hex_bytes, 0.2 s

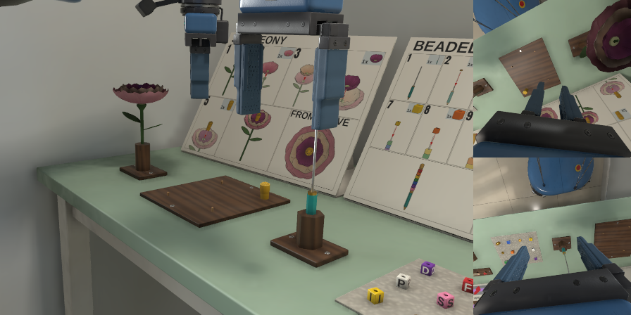R 50 74 497, 0 100 0, -67 0 74, 94. L -61 95 832, 0 100 0, -11 0 99, 32. Base. Camera 265, 1 25 97, 100 -3 0

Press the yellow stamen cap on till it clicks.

80080080080080080000066269892F800800800A8C800800800
